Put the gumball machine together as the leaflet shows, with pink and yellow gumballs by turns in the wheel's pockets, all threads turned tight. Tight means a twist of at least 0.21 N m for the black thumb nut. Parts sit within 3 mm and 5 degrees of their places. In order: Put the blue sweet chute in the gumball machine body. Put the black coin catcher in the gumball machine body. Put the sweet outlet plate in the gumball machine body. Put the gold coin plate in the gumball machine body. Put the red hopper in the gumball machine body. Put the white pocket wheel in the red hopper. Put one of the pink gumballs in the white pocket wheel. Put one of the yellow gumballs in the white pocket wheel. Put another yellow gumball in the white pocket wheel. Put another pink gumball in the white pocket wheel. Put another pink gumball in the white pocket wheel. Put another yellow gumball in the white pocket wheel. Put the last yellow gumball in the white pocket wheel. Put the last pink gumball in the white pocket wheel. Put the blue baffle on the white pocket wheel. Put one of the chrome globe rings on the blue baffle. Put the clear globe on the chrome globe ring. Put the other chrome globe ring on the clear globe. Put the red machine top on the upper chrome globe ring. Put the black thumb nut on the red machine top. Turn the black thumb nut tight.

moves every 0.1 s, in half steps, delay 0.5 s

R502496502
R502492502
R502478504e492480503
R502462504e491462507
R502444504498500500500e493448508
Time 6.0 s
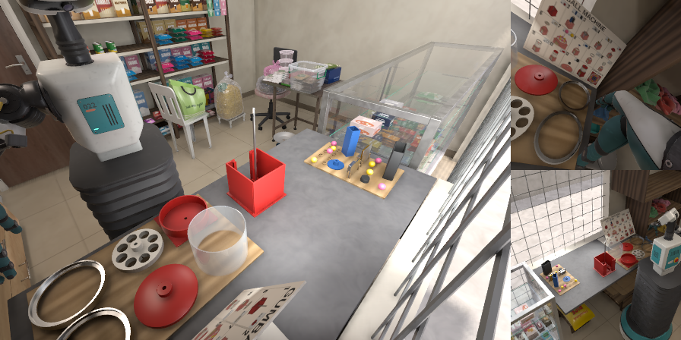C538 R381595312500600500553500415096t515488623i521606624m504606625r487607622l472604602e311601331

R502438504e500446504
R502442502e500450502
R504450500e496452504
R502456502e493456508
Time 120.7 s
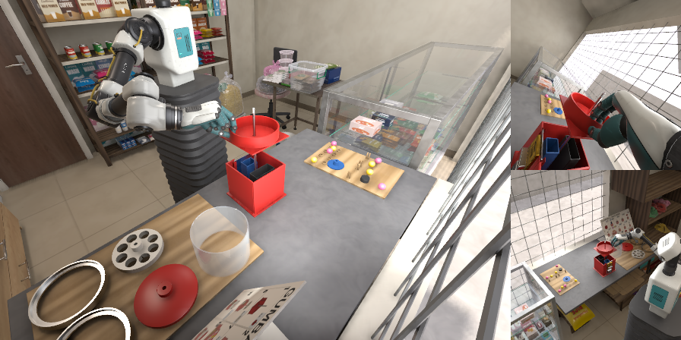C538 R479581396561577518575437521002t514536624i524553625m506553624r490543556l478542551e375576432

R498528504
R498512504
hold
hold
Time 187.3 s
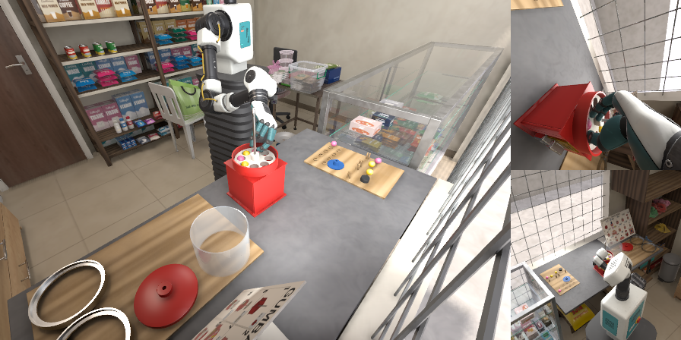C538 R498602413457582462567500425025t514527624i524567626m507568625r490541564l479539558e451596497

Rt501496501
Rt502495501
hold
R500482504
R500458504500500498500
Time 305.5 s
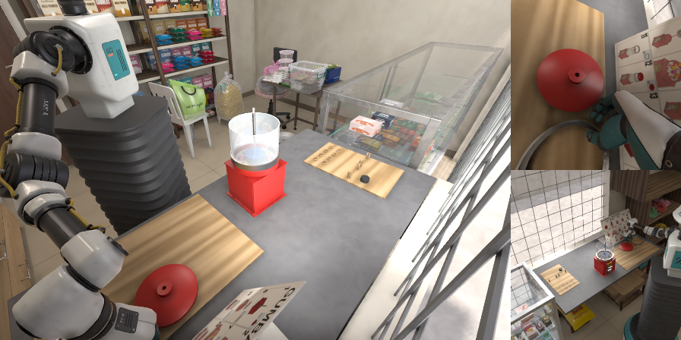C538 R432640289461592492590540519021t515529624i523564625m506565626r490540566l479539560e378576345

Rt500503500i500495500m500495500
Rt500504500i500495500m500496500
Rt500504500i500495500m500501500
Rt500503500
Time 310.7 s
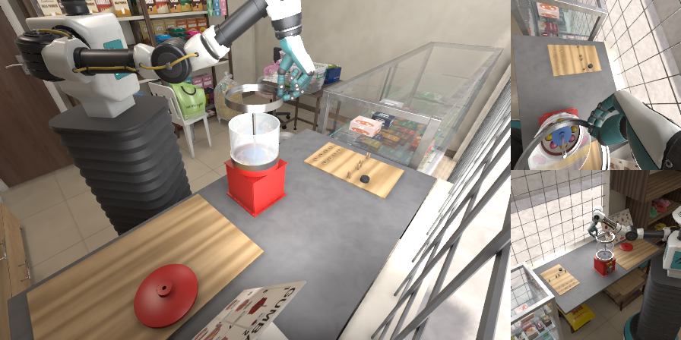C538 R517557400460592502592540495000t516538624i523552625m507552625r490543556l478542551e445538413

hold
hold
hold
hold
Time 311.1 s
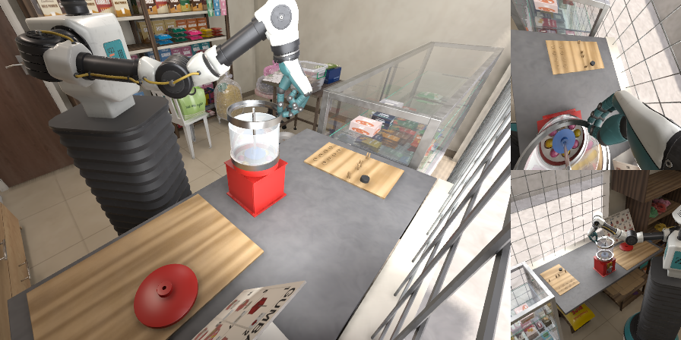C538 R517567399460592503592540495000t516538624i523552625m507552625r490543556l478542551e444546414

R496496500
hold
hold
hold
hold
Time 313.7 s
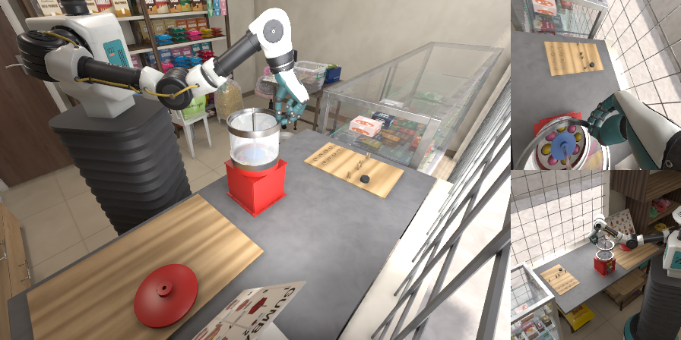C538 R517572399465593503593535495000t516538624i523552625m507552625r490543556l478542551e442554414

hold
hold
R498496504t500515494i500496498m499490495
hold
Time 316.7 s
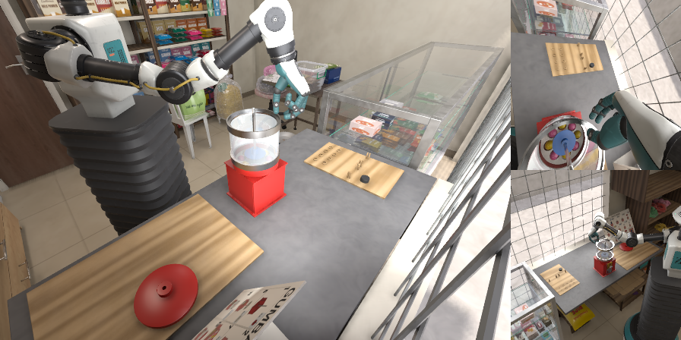C538 R516567400464593503593536495016t515531624i524562625m506563625r490540566l478539559e444549414

Rt500465500i493536499m499483464
Rt500465497i493532496m501490460
Ri494519495m501499471
hold
Rm500500495
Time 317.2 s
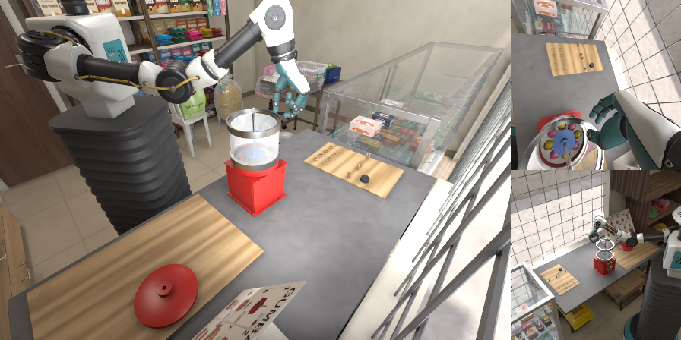C538 R516566399464593503593537495021t515527625i524568627m506558622r490540566l478539559e444549414

hold
R498496502500502500500t500504501i499492502
R493498483498510496500t500511501i499481502
R489500459497520492500t500515501
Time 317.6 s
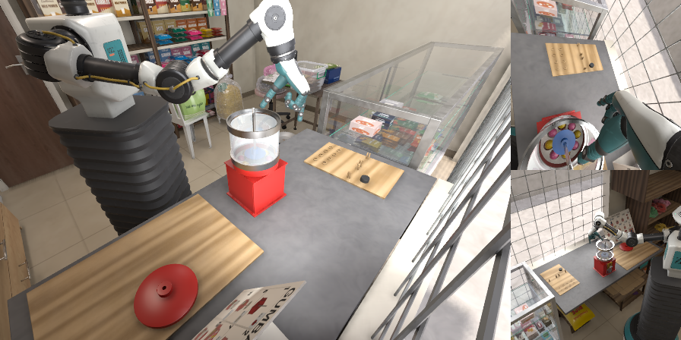C538 R516567399464593503593537495069t515490624i516604624m506544577r490540566l478539559e444549414

R483500434497530488500t500512500i500488500
R478496422497534484500t500511500i500489500
R472498420495536484500t500512500i500495500
R468500421495538484500t500506500i500495500
R465504429497538486500t500504500
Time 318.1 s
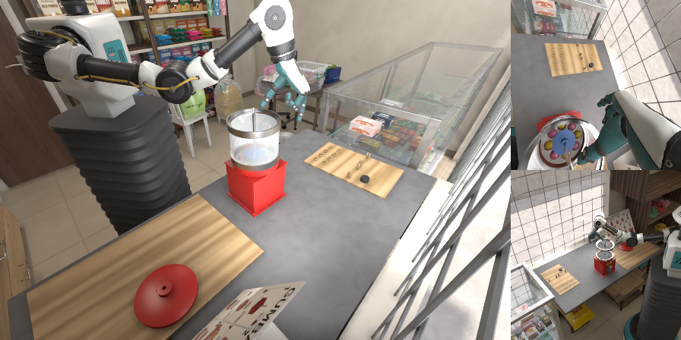C538 R516567397465594504593535491057t515496624i515592626m506543574r490540566l478539559e443551412

R463508435497538486500t500503500
R460514443497538488500i500499500
R458518449497538488500i500495500
R455524454499538486500i500499500
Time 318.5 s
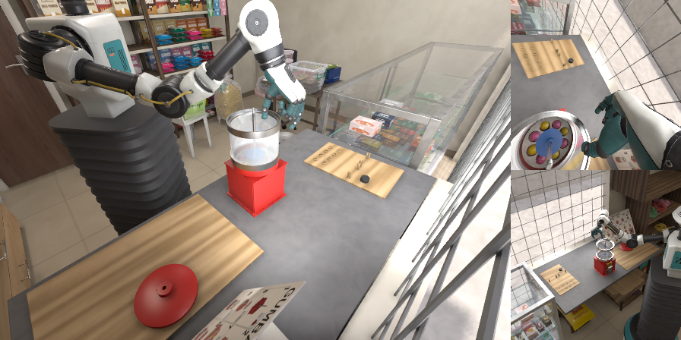C538 R513567384475597508592526472038t515509625i515581625m506543574r490540566l478539559e441558407

R453530456499538486500
R453532460499538486500
R453534462497538486500
R454536466497538486500
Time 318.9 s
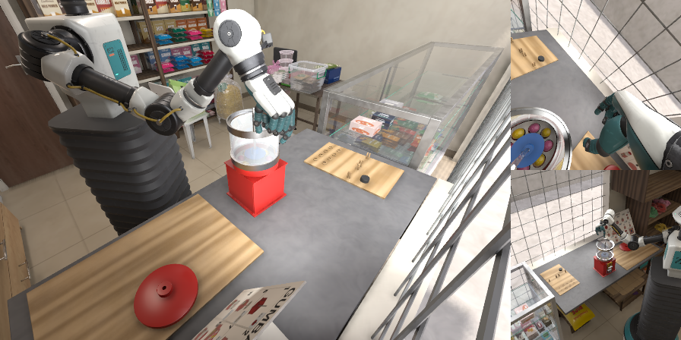C538 R507569370488599511584516448032t515514624i515579625m506543574r490540566l478539559e436568401

R454536466497538486500
R454536466497536486500
R454538466497536484500
R454538466497536484500
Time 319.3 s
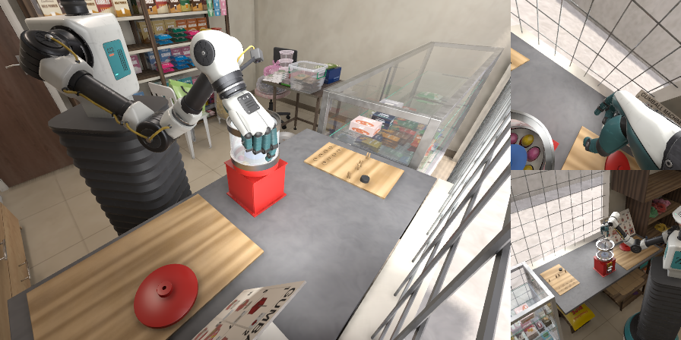C538 R497576360502599512566508426031t515515624i515578625m506543574r490540566l478539559e426582396

R452538466497538484500
R452538466497538484500
R452538468497538484500
R452536466497536484500
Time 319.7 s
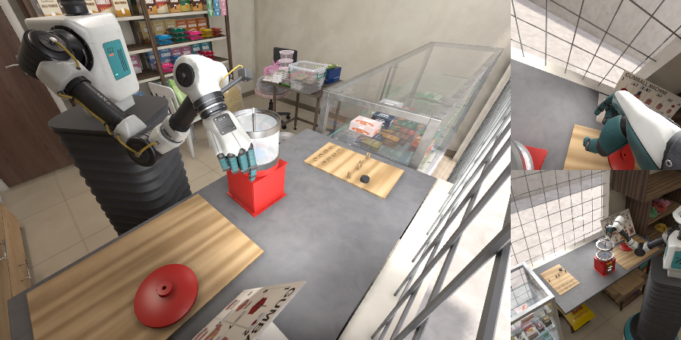C538 R489584353515598508546500411031t515515624i515578625m506543574r490540566l478539559e415592393

R450536466497536484500
R450538466495536484500
R450540468495538484500
R450538468495538484500
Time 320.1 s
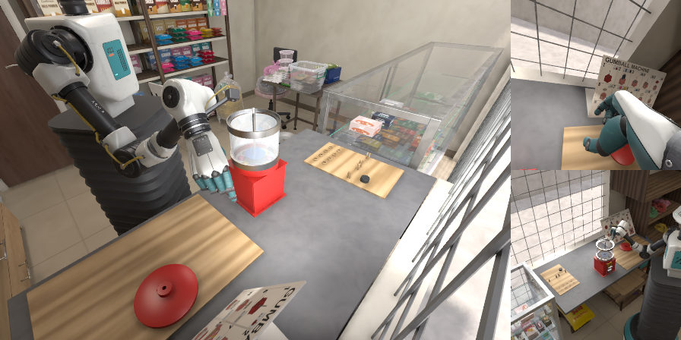C538 R482591346527596502524495403031t515515624i515578625m506543574r490540566l478539559e406598391

R450538468497536482500
R450538466495536482500
R450540466495536482500
R450540468495538482500
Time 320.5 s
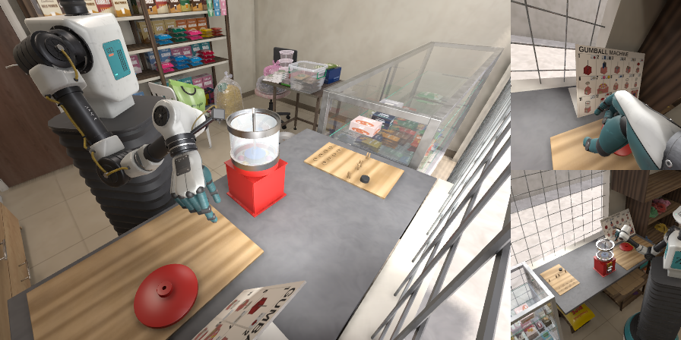C538 R473599339537593492499492400031t515515624i515578625m506543574r490540566l478539559e394604388

R450540468495536482500
R450540468495536482500
R450540468495536482500
R450540468495536482500
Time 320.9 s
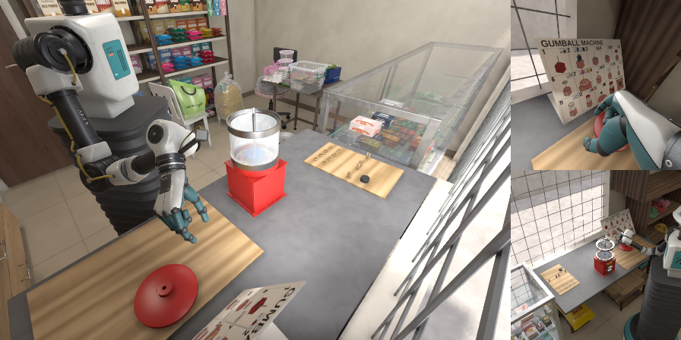C538 R463607331545587480473492404031t515515624i515578625m506543574r490540566l478539559e382607385

R452538468493536481500
R456534471495532484500
R466528479495526488500
R479516488497516492500
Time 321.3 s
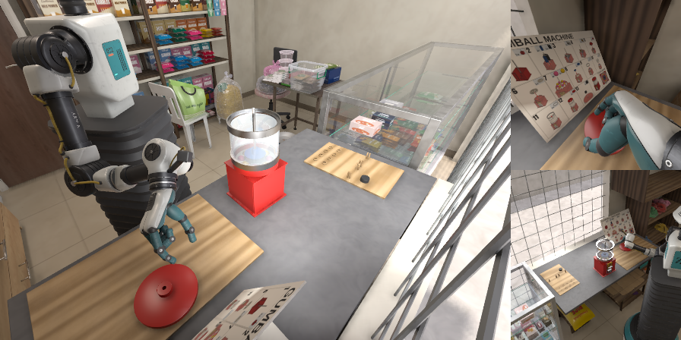C538 R453616323549580464447494416031t515515624i515578625m506543574r490540566l478539559e370608383

hold
hold
hold
hold
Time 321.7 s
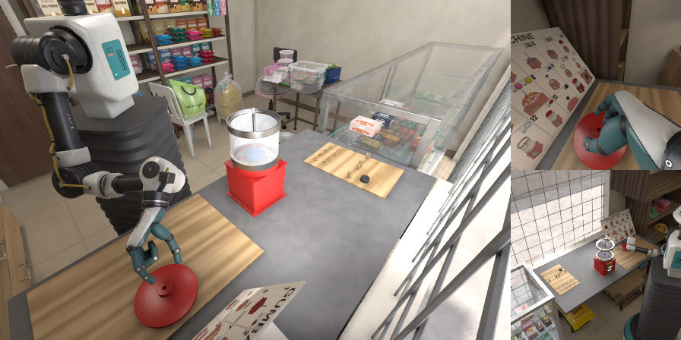C538 R444623316548573451430499429031t515515624i515578625m506543574r490540566l478539559e365608381

hold
R504496500
hold
hold
hold
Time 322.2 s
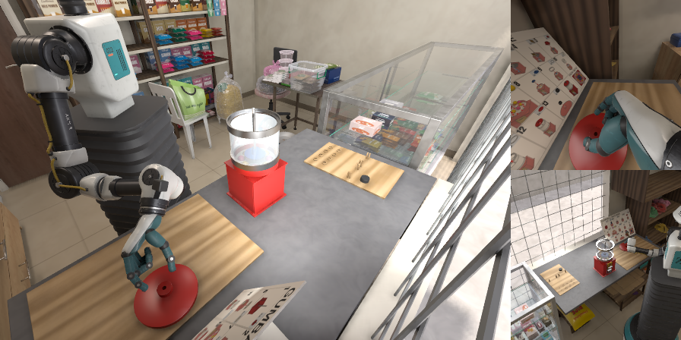C538 R442625315547570447425500434031t515515624i515578625m506543574r490540566l478539559e364608381

R500518502
R498536502
R498544502502498502500
R500540502
R500536502500500500500
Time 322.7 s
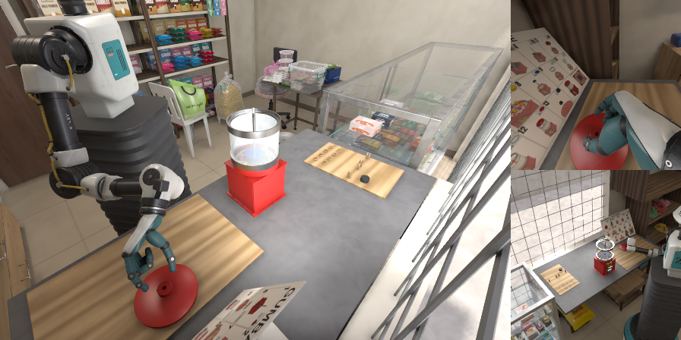C538 R442625314547570447425500434031t515515624i515578625m506543574r490540566l478539559e364607381

R500532502
R500518502
hold
hold
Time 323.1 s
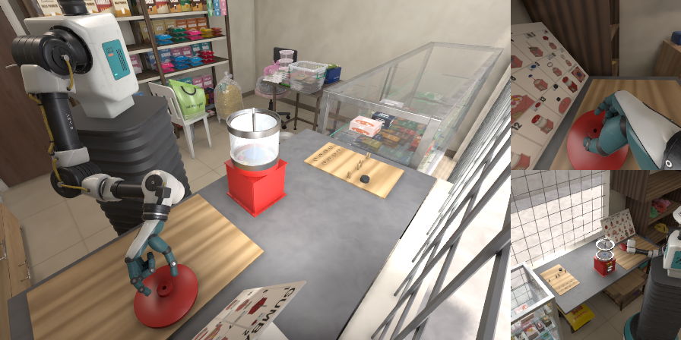C538 R442631314547571447425500433031t515515624i515578625m506543574r490540566l478539559e364608382

Rt500505500i500495500
hold
Ri500495500
Rt499504500i500495500
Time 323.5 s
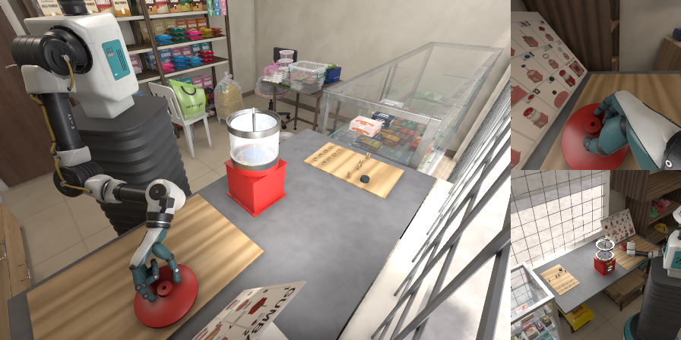C538 R442638314547571447425500433031t515515624i515578625m506543574r490540566l478539559e364609384

Rt499504500i500495500
Rt499504500i500494500
Rt499505500i499494500
Rt499505500i499494500
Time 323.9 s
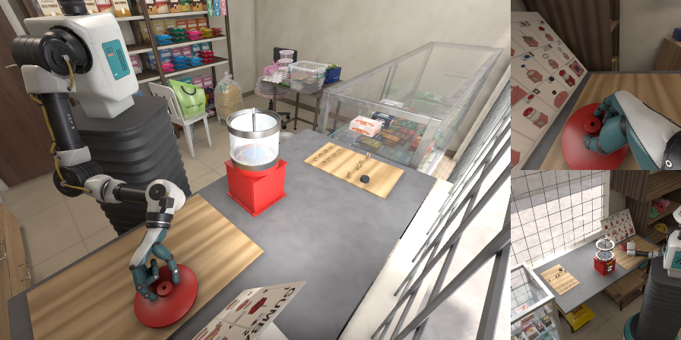C538 R442638314547571447425500433026t516518625i515575626m506543574r490540566l478539559e364609384

Rt499505500i500493500
Rt500503499i500496499
Rt500509498i501490497m500500499r500500499l501500499
Rt501516496i502484495m500500497r500500497l501500497
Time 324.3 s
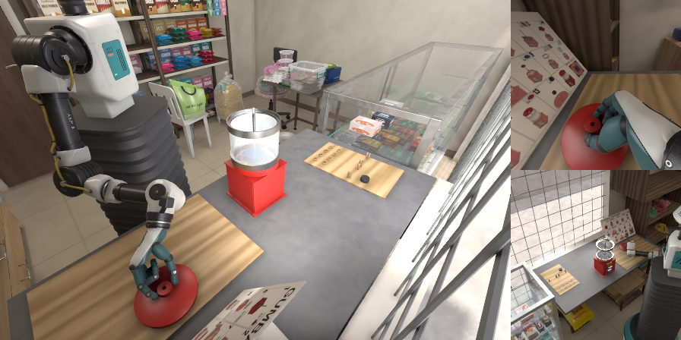C538 R442638314547571447425500433020t516522625i516571626m506543574r490540566l478539559e364609384

Rt501519495i502481494
Rm500500497r500500497l501500497
Rm500500497r500500497l500500498
Rm500500497l500500498
Rm500500497r500500497l500500498
hold
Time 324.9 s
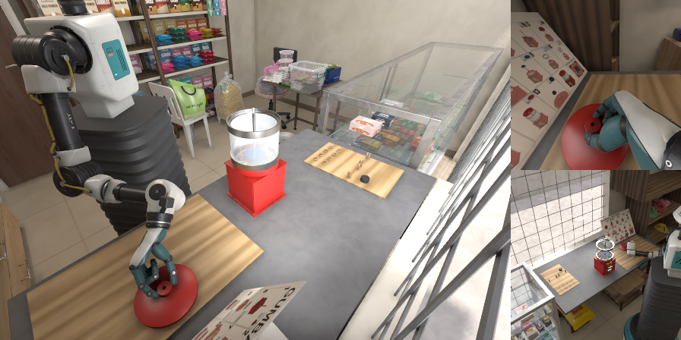C538 R442637314547571447425500433017t516524625i515568626m506543573r490540565l479539558e364609384

R500488504m500500497r500501497l500501498
R500464504
R504438504500492500500t501516496i503484496m500500497l500501498
R508422507500482500500t502517495i503483495m500501498r499501498
R513420519500470500500t502518495i503482495m500501498l500501499
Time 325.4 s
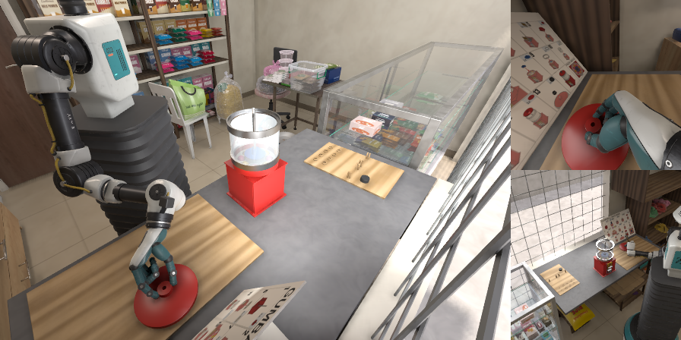C538 R442637314547571447425500433016t516524625i515567625m506543568r490540560l479539554e364609384

R525416536500462500500r499501499
R536416549500458500500m500501499r500502499
R544414558500458500500
R544418558500458498500
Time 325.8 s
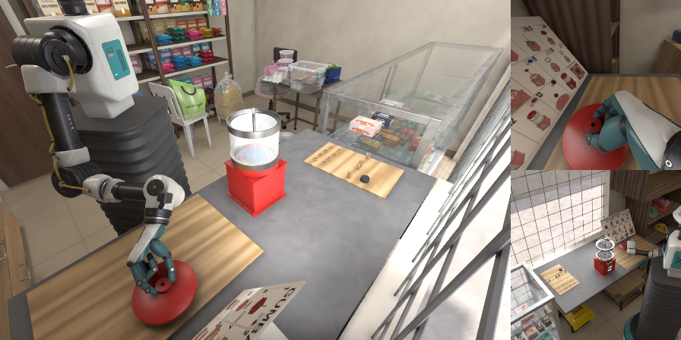C538 R442632314548571448426500432016t515524624i515567625m506543565r490541558l479540552e363608383

R544420558500458498500
R542420555498456500500
R542422555500458500500
R542420555500458498500
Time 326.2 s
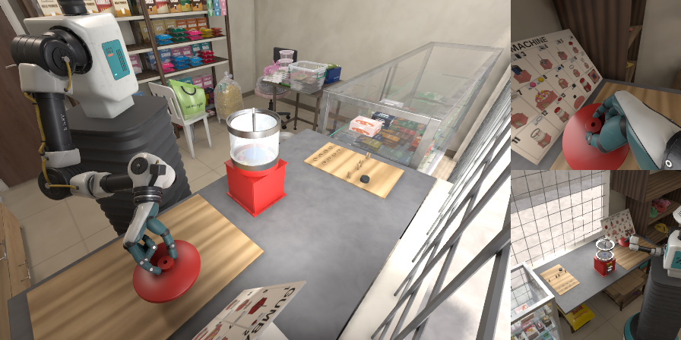C538 R447617321558571461444500417016t515525624i515568626m506545563r490542556l478541551e359606378

R542422557500458498500
R540422557500458500500
R542420559500456500500
R542422559500456500500
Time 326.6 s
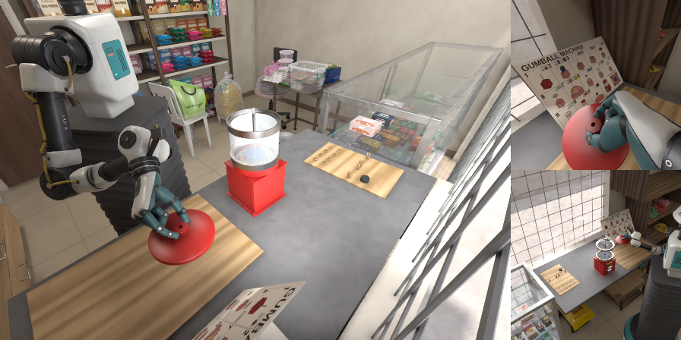C538 R455602332567571479470500405016t514525624i515568626m506545563r490543556l478541551e361606378

R542422559500456498500
R540422559500458498500
R540424559500458498500t504518496
R539430561500458500500
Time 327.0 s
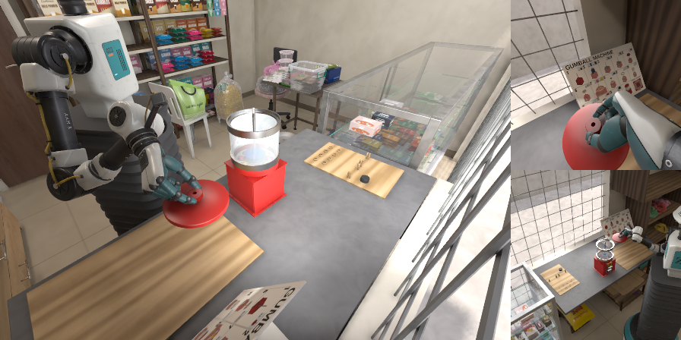C538 R464587344571571499499501400016t514525624i515568626m506545563r490543556l478541551e369605376

R539436563500458500500
R539442565500456498500
R539450567500458498500
R539456567500458498500
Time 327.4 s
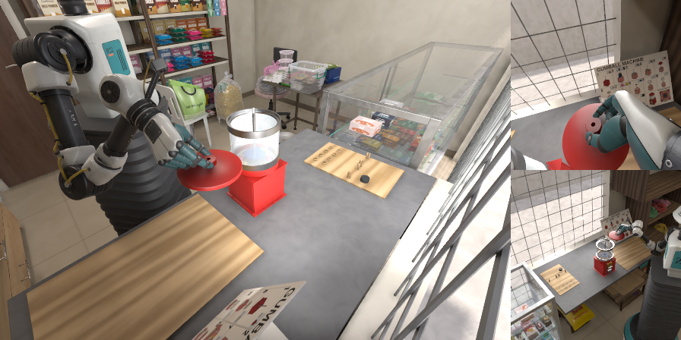C538 R473571357567571522531501405016t514525624i515568626m506545563r490543556l478541551e385600373

R541462569500458498500
R541470569500458498500
R541478571500458500500
R539488571500458500500
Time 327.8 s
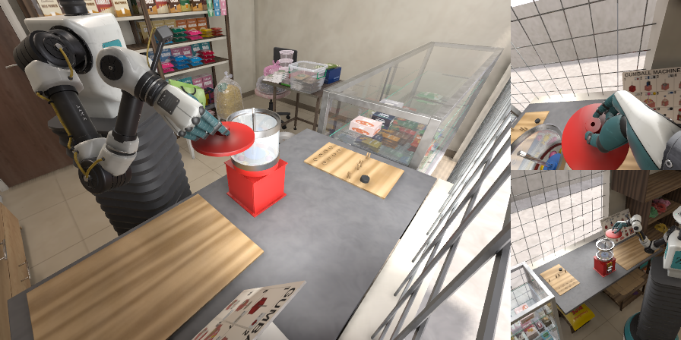C538 R479560368560571539554500416016t516525625i515568626m506545563r490543556l478541551e396596374

R539496571500458500500
R533502565500460500500
R528504554500466500500
R517504537500476498500
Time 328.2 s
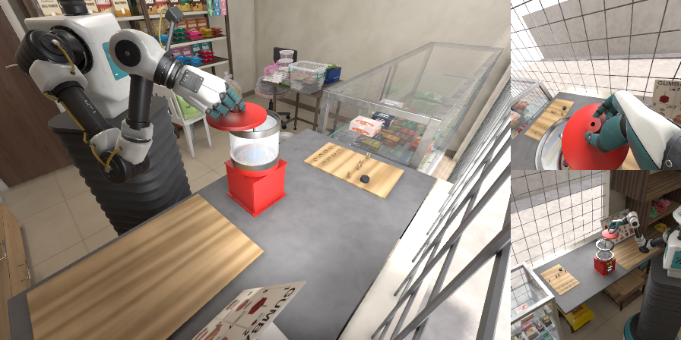C538 R487553381547570554576500435016t516525625i515568626m506545563r490543556l478541551e408591379

R509500519
R500496506
hold
hold
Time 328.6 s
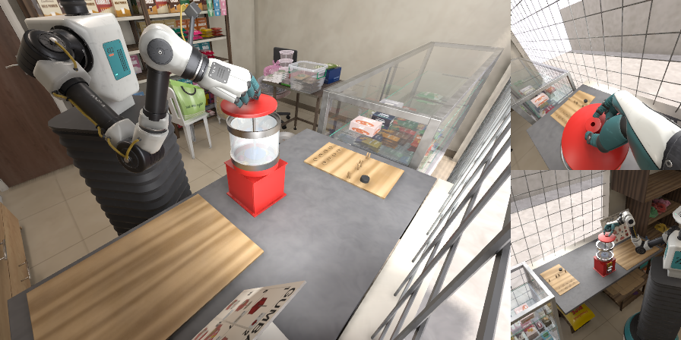C538 R494553395529570565591500459016t516525625i515568626m506545563r490543556l478541551e417588387

hold
hold
R498498504
hold
